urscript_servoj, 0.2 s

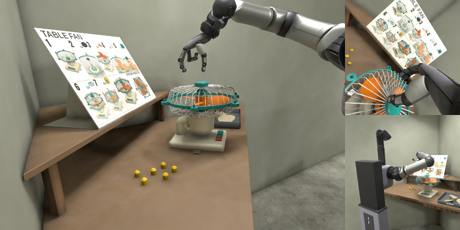R joints 131 61 68 113 -97 -74 55, 503 -186 1046, 0 -2 -100, 100 -6 0, 52, tips 13 7 105, 20 71 105, 5 72 105, -8 34 54. Torso joints 715. Base. Camera 349 541 1096, 30 -92 -27, -95 -30 -4
servoj([2.2838, 1.0642, 1.1823, 1.9723, -1.6989, -1.2963, 0.9609])
rq_move(90)
set_thumb([0.013, 0.007, 0.105])
set_index([0.020, 0.071, 0.105])
set_middle([0.005, 0.072, 0.105])
set_ring([-0.008, 0.034, 0.054])
set_torso([0.715])
set_base([0.000, 0.000, 0.0000])

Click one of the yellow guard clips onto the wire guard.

servoj([2.2070, 0.8102, 1.1824, 1.8918, -1.7571, -1.3324, 1.2856])
rq_move(92)
set_index([0.020, 0.070, 0.105])
set_base([0.000, 0.000, -0.0002])
